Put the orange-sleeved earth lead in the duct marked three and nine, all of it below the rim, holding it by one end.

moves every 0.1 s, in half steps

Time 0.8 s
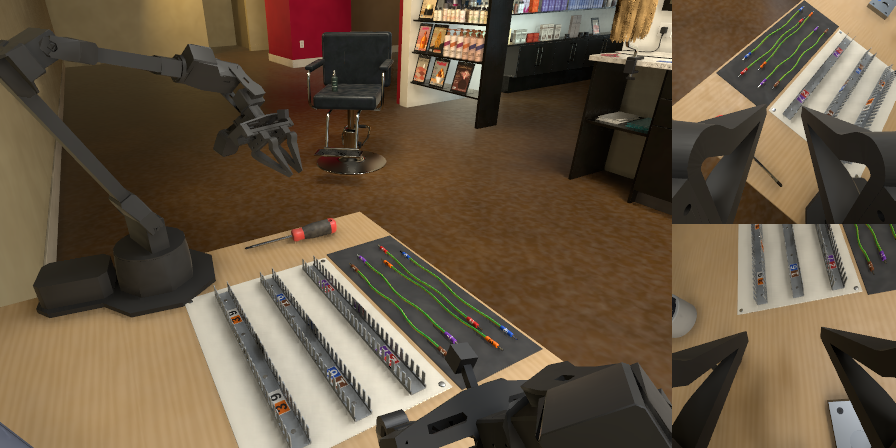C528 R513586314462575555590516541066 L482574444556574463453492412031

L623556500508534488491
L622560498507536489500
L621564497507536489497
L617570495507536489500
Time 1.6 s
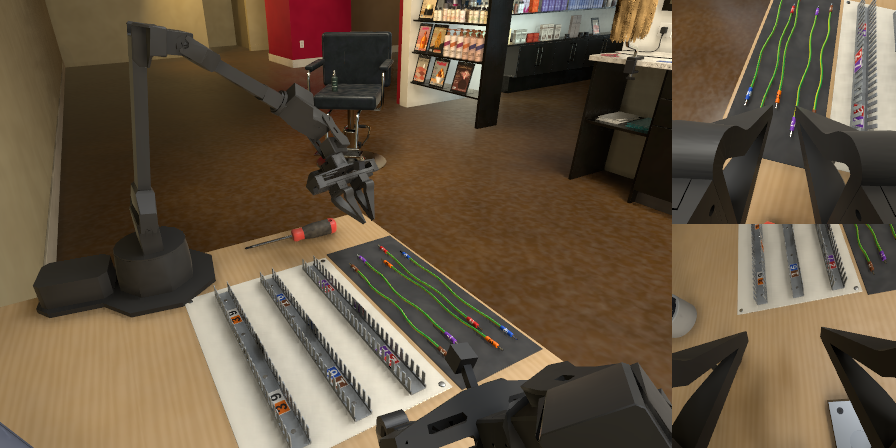C528 R513586314462575555590516541066 L515599441543573447421502438020

L552542484505528490500
L535524489503522492500
hold
L513496497
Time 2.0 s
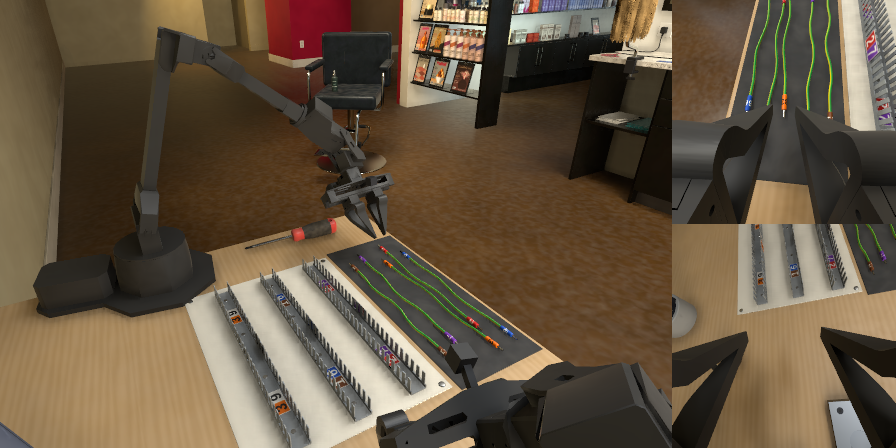C528 R513586314462575555590516541066 L519605440539573444415505448020

hold
hold
L512496495502500499500
L518510487503500500500
L523524478504500502500
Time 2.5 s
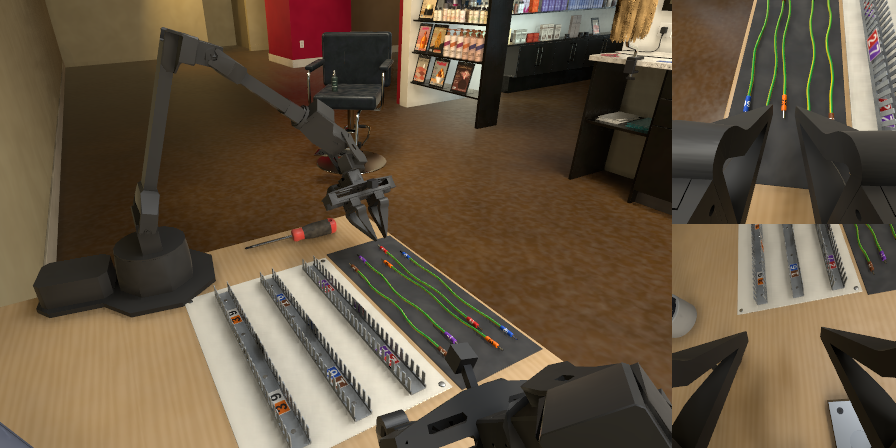C528 R513586314462575555590516541066 L519607438538573444415504448020

L526534472505500503500
L526536475507500505500
L524532479507500505500
L522526486
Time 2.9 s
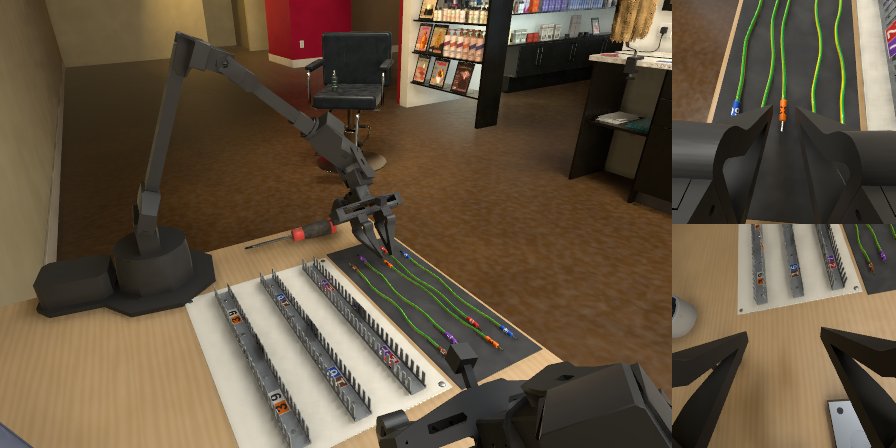C528 R513586314462575555590516541066 L522614434535576446415502448020

L519518492
L516508497503500497500
hold
L513492500
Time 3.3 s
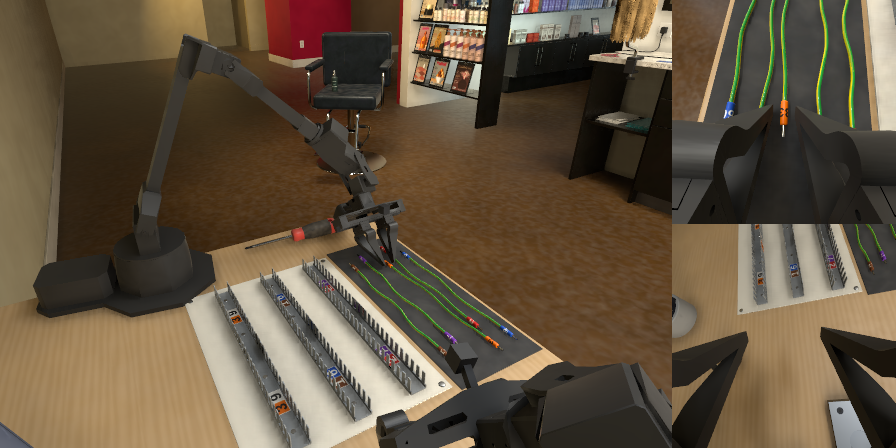C528 R513586314462575555590516541066 L522617433534577446415501448020

L513492500502500496480
hold
hold
hold
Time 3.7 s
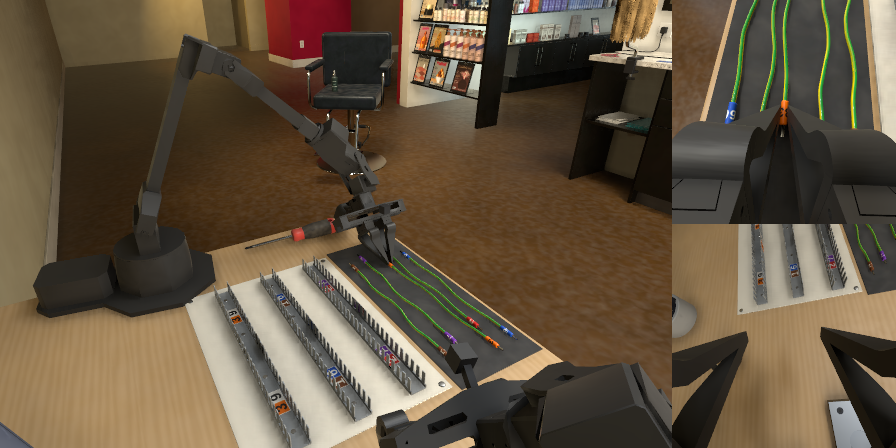C528 R513586314462575555590516541066 L523617433534577447415502448005

hold
hold
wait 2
L510464497
L512432492500500494500
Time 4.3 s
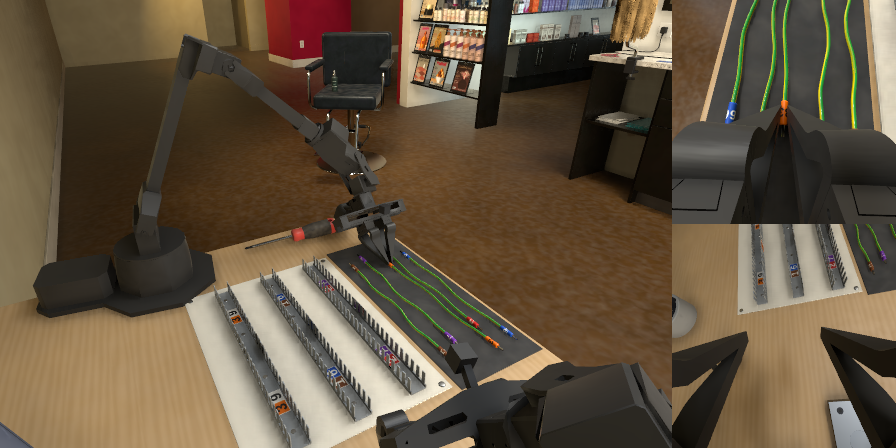C528 R513586314462575555590516541066 L523617433534577447415501448005

L518390484
L528350474504502486500
L533332459504504486500
L539330443
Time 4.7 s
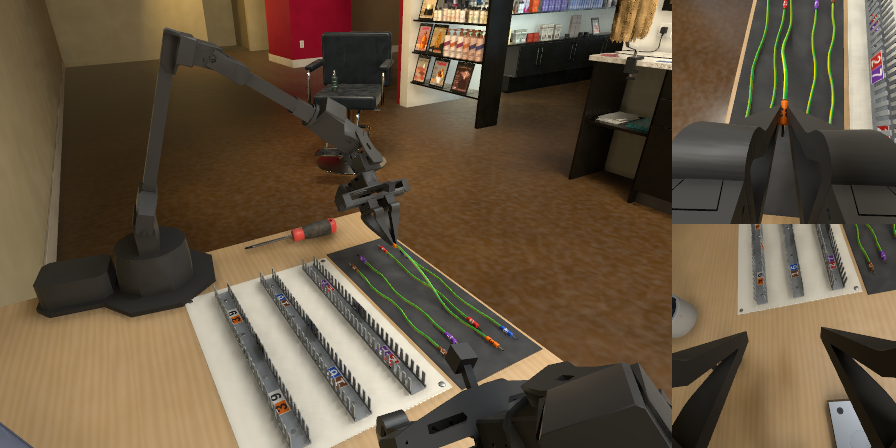C528 R513586314462575555590516541066 L525602430535577447415501447005

L542334432502506487500
L546342424501506489500
L547352420501506489500
L549364416499506490500
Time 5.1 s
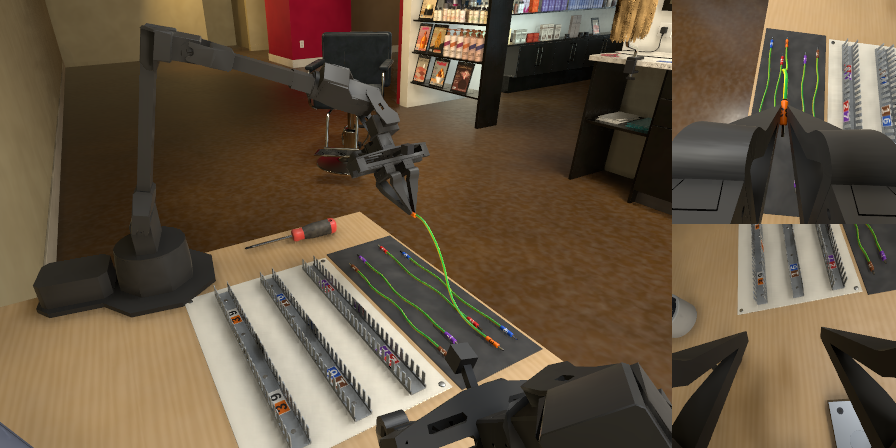C528 R513586314462575555590516541066 L531581419535576446415501448005

L554378409
L559392402499506493500
L562410400499506493500
L560424401
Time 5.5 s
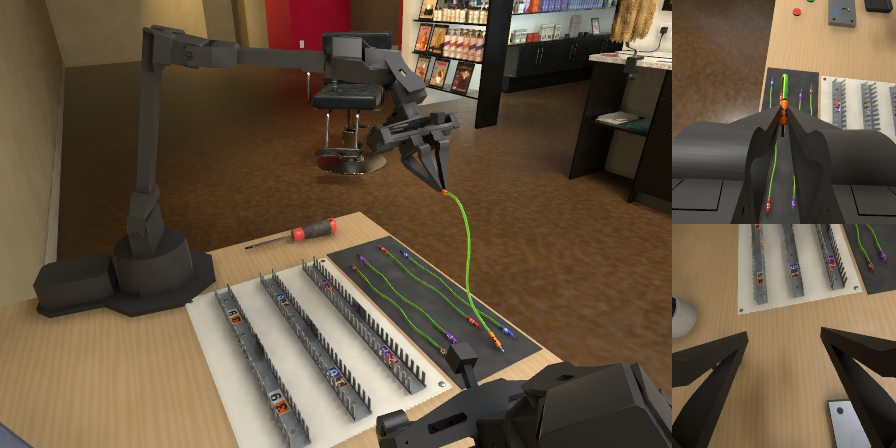C528 R513586314462575555590516541066 L540566405535575444414502449005

L555432411499506493500
L549438422
L539444435499504493500
L530444446499504493500
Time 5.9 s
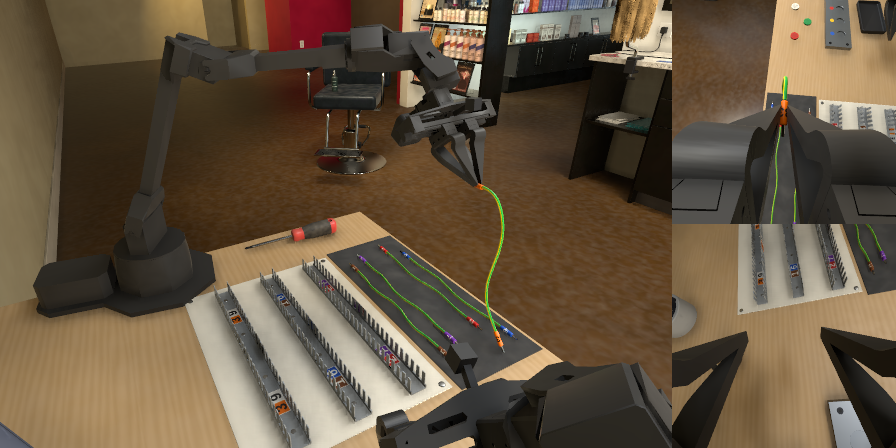C528 R513586314462575555590516541066 L548558391535575443413503451005

L519440455
L509436461
L491430468498502494500
L472428474499502493500
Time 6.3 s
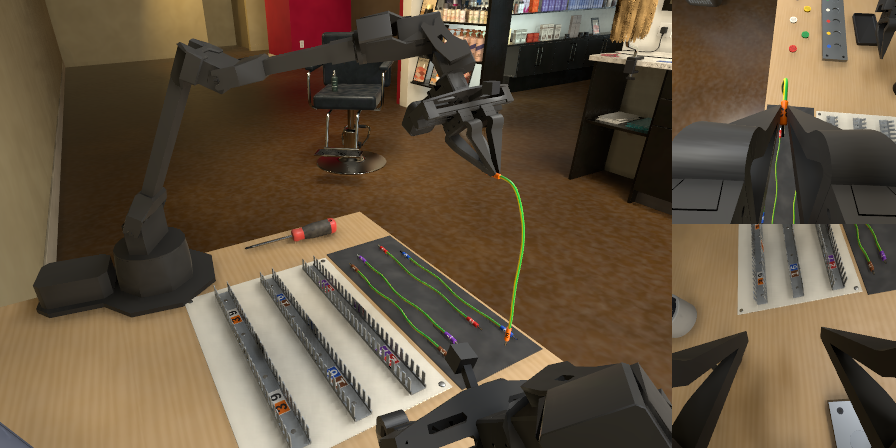C528 R513586314462575555590516541066 L550551385534574443413503452005

L451432473
L431430472
L409436464498500488500
L400454459
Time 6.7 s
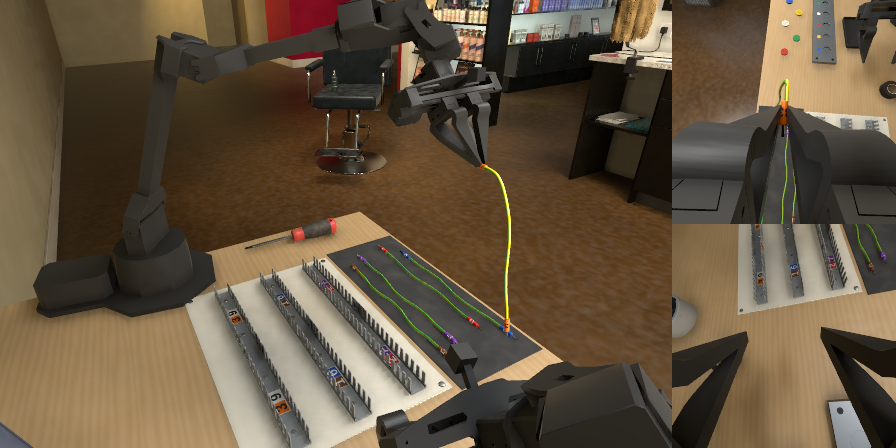C528 R513586314462575555590516541066 L542547381534574443412503452005

L386466456498500491500
L376472453
L370474453
L369476451
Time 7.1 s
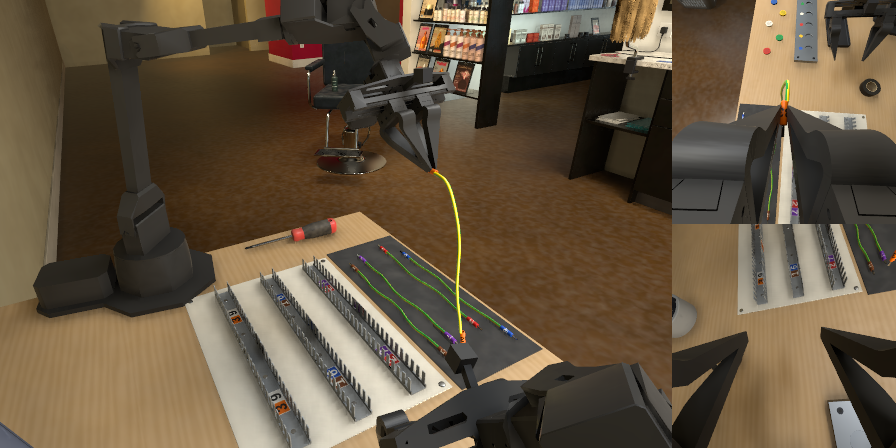C528 R513586314462575555590516541066 L524546374535574442412504452005

L372478452
L373482453498500494500
L376482453
L377482455
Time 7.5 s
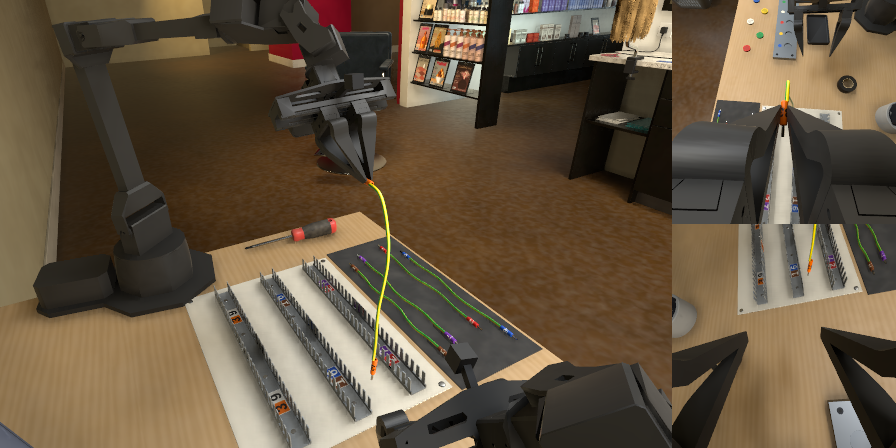C528 R513586314462575555590516541066 L504546366535574442413503452005

L383482455
L391484459498502494500
L405486463
L419486469
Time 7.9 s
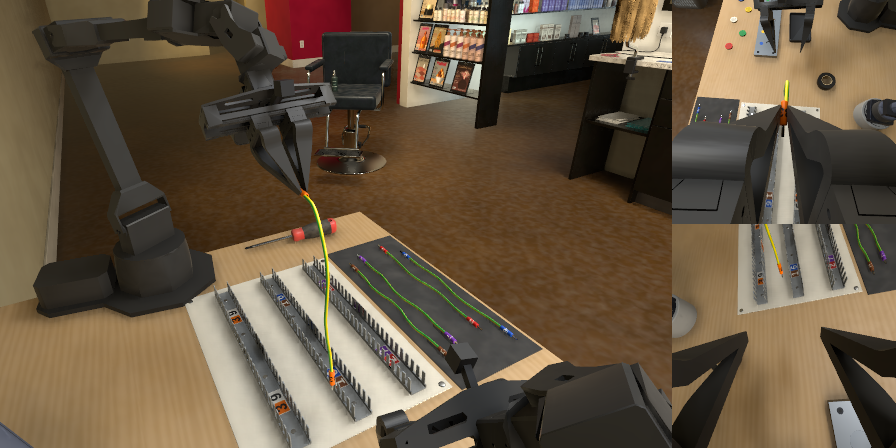C528 R513586314462575555590516541066 L487545359535574442412503452005

L432486476
L443486483
L457486487
L471486491
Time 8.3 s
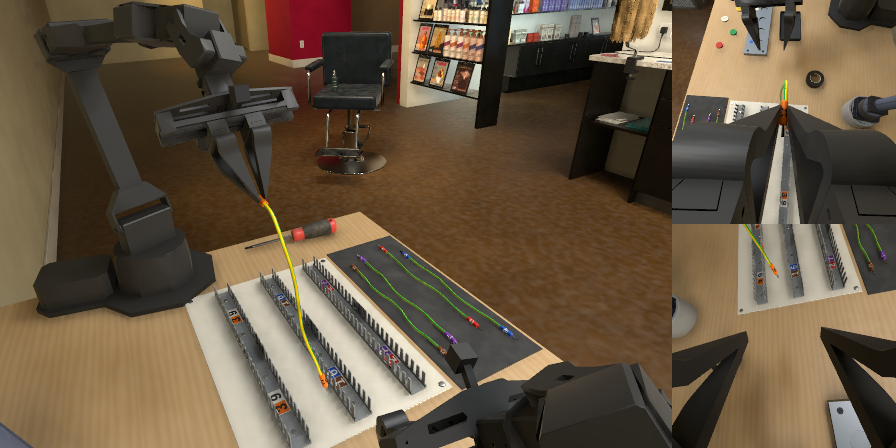C528 R513586314462575555590516541066 L477546355535574442412504452005

L482486494
hold
hold
L496484501
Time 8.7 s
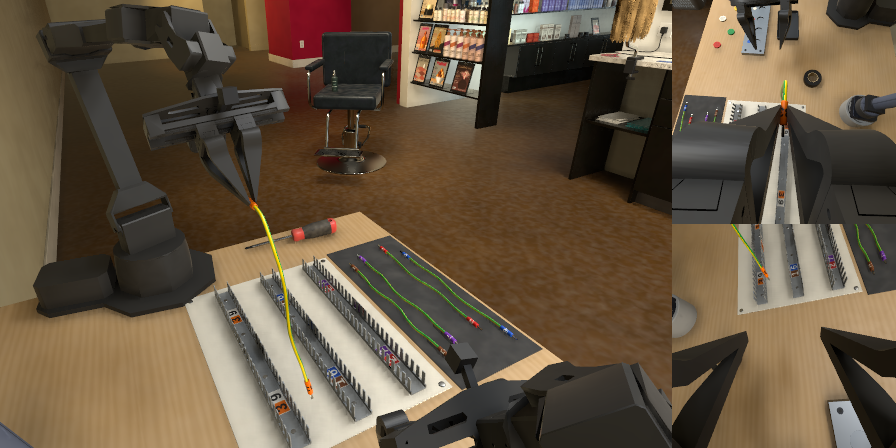C528 R513586314462575555590516541066 L475546355535574443412504452005

hold
hold
hold
hold
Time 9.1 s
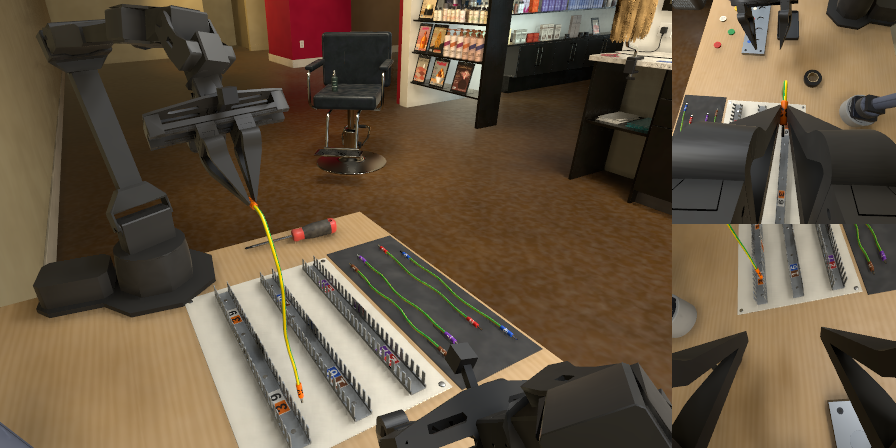C528 R513586314462575555590516541066 L475546355535574443412504452005

hold
hold
hold
hold
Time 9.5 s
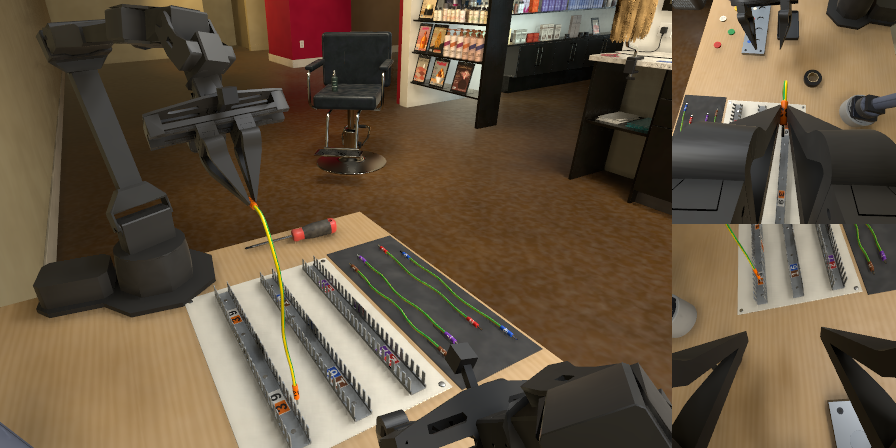C528 R513586314462575555590516541066 L475546355535574443412504452005

hold
hold
hold
hold
L496488501
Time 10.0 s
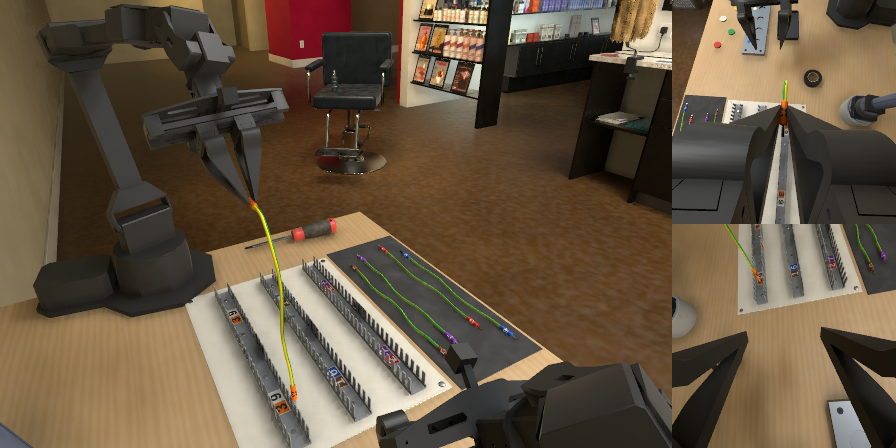C528 R513586314462575555590516541066 L475546355535574443412504452005

L493492501
L492494499
L489496499
L489496499
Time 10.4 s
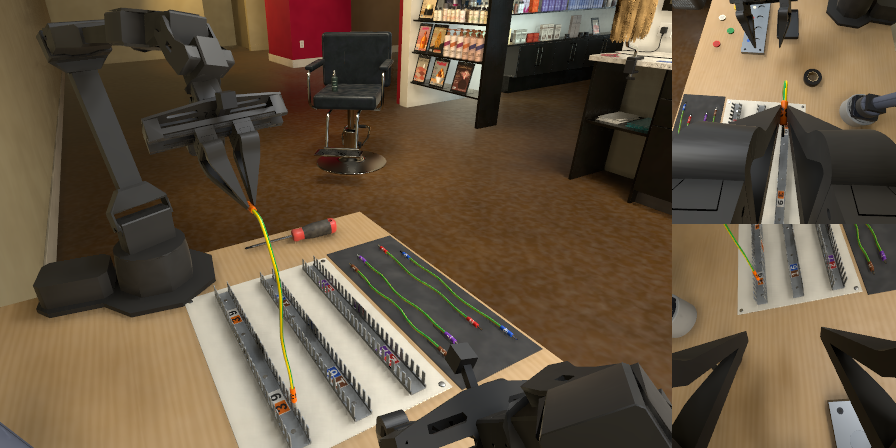C528 R513586314462575555590516541066 L475547355535574443412504452005

L487498500
L487500503
L487504506
L486510515
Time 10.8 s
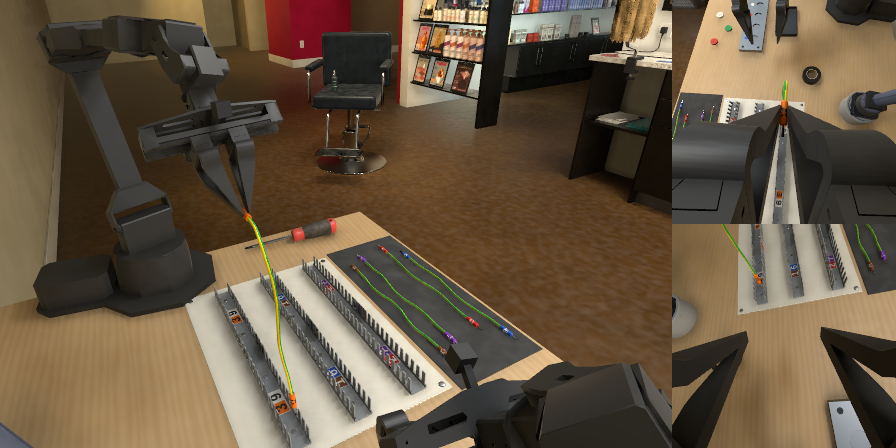C528 R513586314462575555590516541066 L473549355535574443412505452005

L484516524
L480520538
L479524552496500498500
L475530566496500501500
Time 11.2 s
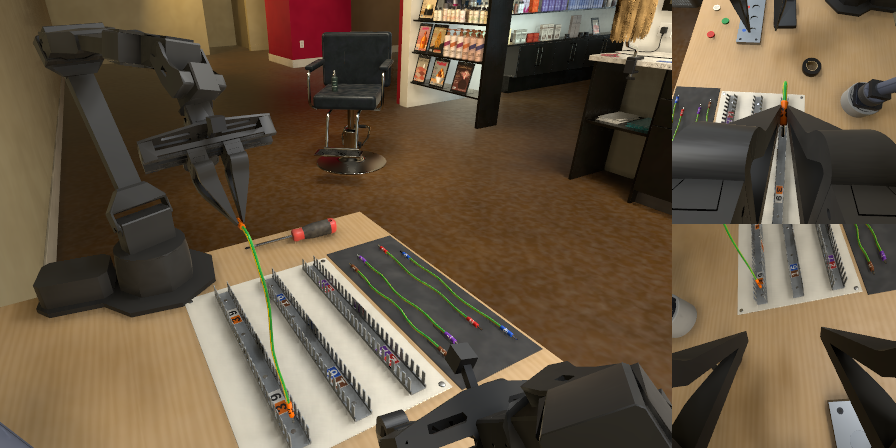C528 R513586314462575555590516541066 L470555360535574442412505453005

L471536577497502503500
L468548588495504507500
L464560596496504511500
L461570599496504514500
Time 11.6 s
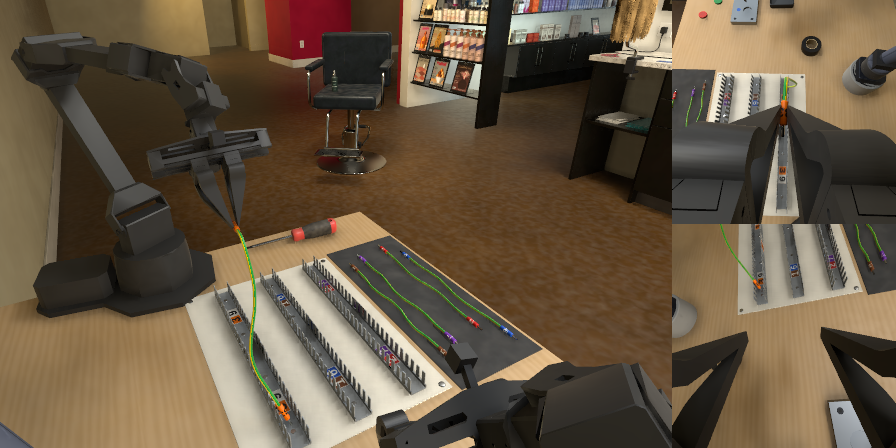C528 R513586314462575555590516541066 L466563373531575441410503456005

L459576593495504515500
L458582586495506515500
L458588578493506514500
L462596572493504514500
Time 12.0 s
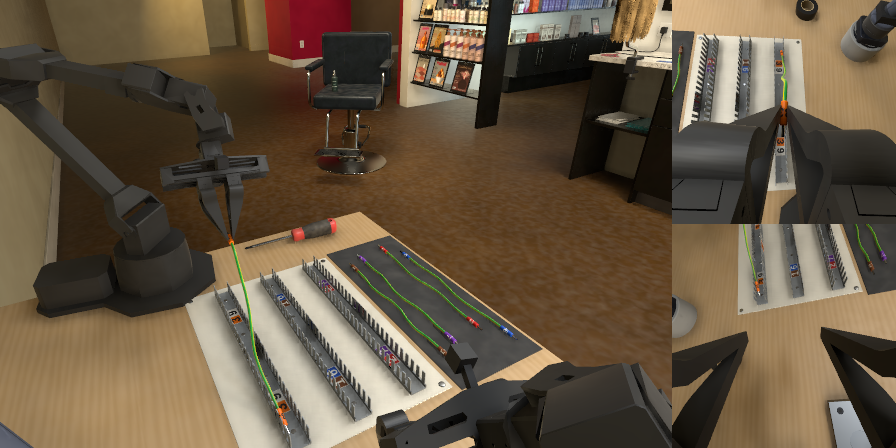C528 R513586314462575555590516541066 L460577389523577440408496460005

L466600565493502511500
L471600559495500510500
L475592550497498508500
L480574538
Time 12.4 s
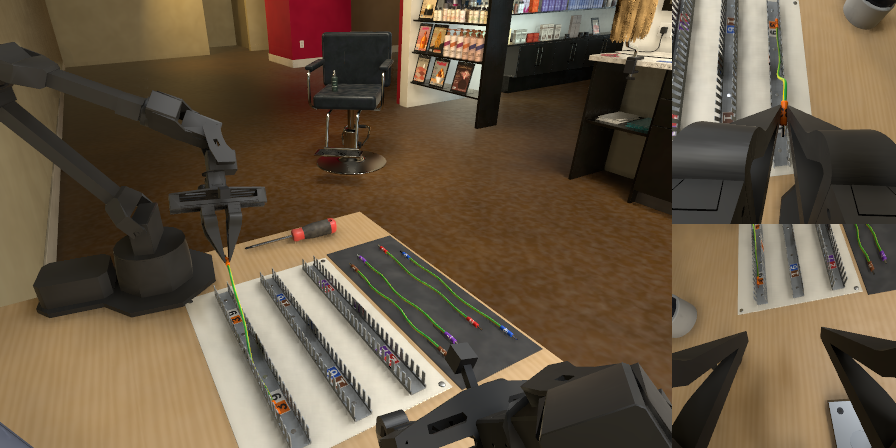C528 R513586314462575555590516541066 L455593399518577439407492463005

L485556526
L492532515
L498516507497496500500
hold
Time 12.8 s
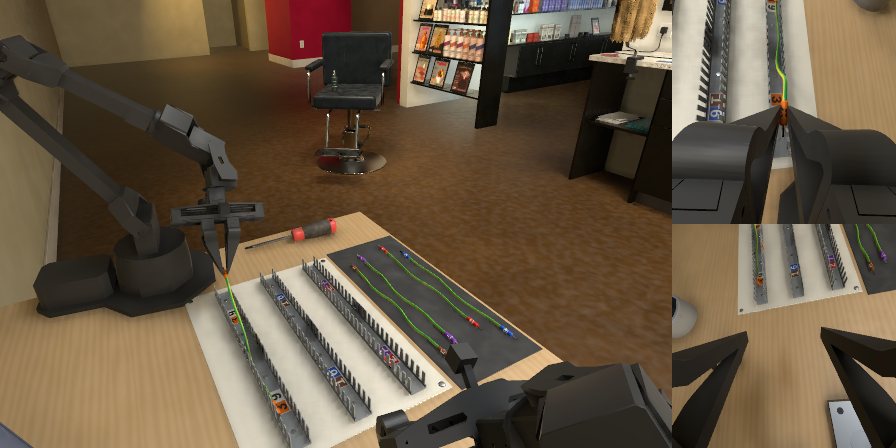C528 R513586314462575555590516541066 L452600403517577438408490462005

hold
hold
hold
hold
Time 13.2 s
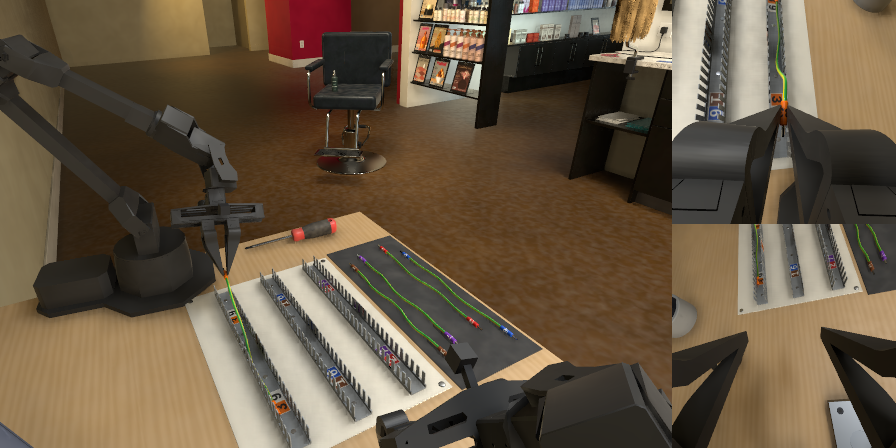C528 R513586314462575555590516541066 L452601403517577438408490462005

hold
L500512503510498502500
L498528504519498507500
L495542504530500511500
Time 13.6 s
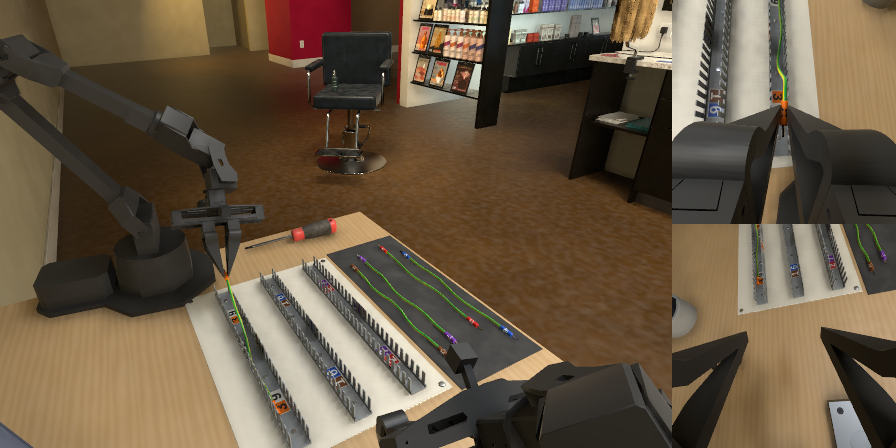C528 R513586314462575555590516541066 L452602403517579441409489460005

L494546502533500511500
L496544501532502510500
L500538500529502507500
L503528500522502505500
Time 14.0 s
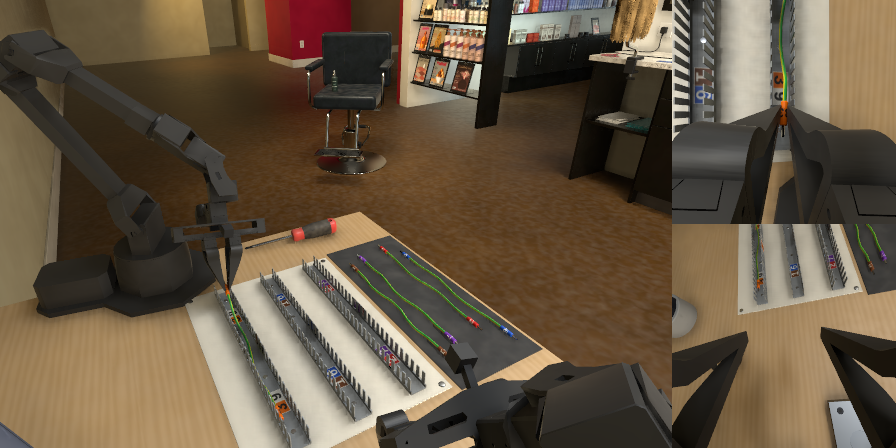C528 R513586314462575555590516541066 L451609403511589456410490458005

L506520500517502501510
L506510500510502499507
hold
hold
